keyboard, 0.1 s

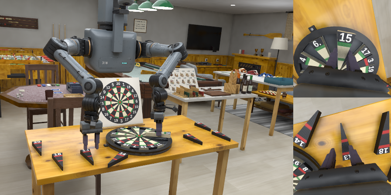R -224 530 1166, 3 100 -5, -90 0 -44, 43. L 106 519 1388, 7 100 -2, -13 -1 -99, 30. Base. Camera 586, 2 23 97, 100 -7 0

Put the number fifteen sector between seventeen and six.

R> a2 f1 s3 L> x4
